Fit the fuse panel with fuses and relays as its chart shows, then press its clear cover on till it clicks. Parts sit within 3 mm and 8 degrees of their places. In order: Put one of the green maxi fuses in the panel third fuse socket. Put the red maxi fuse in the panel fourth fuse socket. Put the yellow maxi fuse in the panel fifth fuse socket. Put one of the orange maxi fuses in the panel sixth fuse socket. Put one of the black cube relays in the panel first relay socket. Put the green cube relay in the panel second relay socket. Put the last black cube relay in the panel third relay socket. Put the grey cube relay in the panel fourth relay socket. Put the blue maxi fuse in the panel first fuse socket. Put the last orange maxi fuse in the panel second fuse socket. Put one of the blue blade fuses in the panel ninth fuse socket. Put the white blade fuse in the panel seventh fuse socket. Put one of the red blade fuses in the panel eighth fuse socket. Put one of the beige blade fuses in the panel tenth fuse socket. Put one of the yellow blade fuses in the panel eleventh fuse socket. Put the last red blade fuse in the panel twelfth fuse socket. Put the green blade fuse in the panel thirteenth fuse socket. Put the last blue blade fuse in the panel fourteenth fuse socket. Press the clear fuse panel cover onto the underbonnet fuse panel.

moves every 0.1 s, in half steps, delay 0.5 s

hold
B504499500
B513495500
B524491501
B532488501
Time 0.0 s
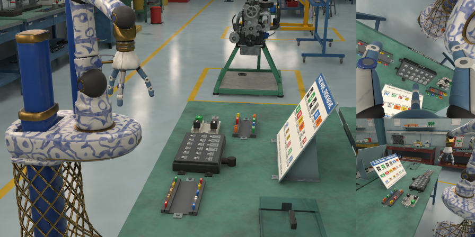C519 R457616645499600500519500598142t500418647i571541647m429541647e413537710

B536487500
B535488500
B529490501
B518493501
hold
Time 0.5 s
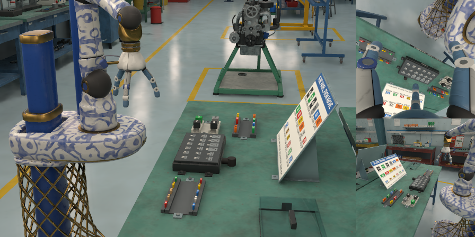C519 R465616640499600500519500598142t500418647i571541647m429541647e421537705

hold
hold
hold
hold
hold
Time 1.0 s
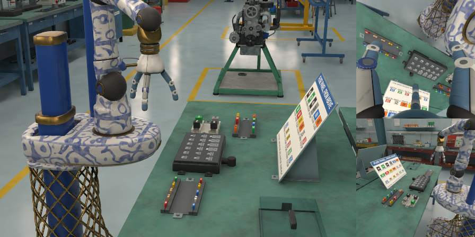C519 R477616633499600500519500598142t500418647i571541647m429541647e432537699

R505496505500502500500t500502500i499499500m501499500
R512494511500504500500t500506502i492495503m508495503
R520498519500510500500t500502500i499499500m501499500
R531502527500518500500t500504499i497499499m503499499
R539506535500524500500t500502499
